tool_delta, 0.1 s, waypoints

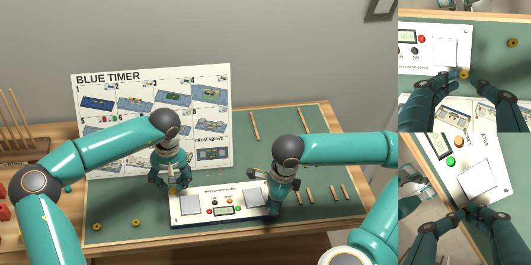R 199 932 580, 1 100 2, 28 -2 96, 0, tips 0 -7 142, 12 10 145, -12 9 145. L -66 914 636, 2 100 0, -99 2 -13, 20, tips 0 19 145, 12 -18 146, -12 -18 146. Base. Camera 985, 1 74 67, 100 -1 0

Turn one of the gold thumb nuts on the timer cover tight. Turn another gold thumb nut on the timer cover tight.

R500500500500500500500t500516492i500485493m500486493 L501500508500500501501t500501501i500500500m500500500 B500500500
